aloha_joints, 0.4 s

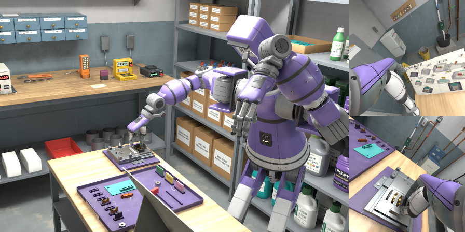R joints 122 141 -115 115 73 -35 6, 187 -572 57, 0 0 -100, 90 -44 0, 13, tips 15 27 124, 16 65 126, 6 45 63, -11 43 56. L joints 125 25 -47 85 58 -114 43, 568 123 454, 0 0 -100, -100 0 0, 96, tips 15 12 123, 21 -106 124, 4 -106 125, -13 -107 122. Torso joints 417. Base. Camera 1483 503 834, -78 -52 -35, -57 82 4
[2.181, 0.434, -0.818, 1.482, 1.020, -1.985, 0.751, 1.00, 0.015, 0.012, 0.123, 0.021, -0.106, 0.124, 0.004, -0.106, 0.125, -0.013, -0.107, 0.122, 2.129, 2.452, -2.010, 2.013, 1.276, -0.611, 0.102, 0.14, 0.015, 0.027, 0.124, 0.016, 0.065, 0.126, 0.006, 0.045, 0.063, -0.011, 0.043, 0.056, 0.417, 0.000, 0.000, 0.000]

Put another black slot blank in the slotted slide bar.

[2.187, 0.432, -0.817, 1.478, 1.020, -1.987, 0.749, 1.00, 0.015, 0.012, 0.123, 0.021, -0.106, 0.124, 0.004, -0.106, 0.125, -0.013, -0.107, 0.122, 2.049, 2.423, -1.993, 2.013, 1.296, -0.547, 0.133, 0.18, 0.015, 0.024, 0.124, 0.015, 0.068, 0.126, 0.006, 0.044, 0.064, -0.011, 0.042, 0.056, 0.415, 0.000, 0.000, 0.000]
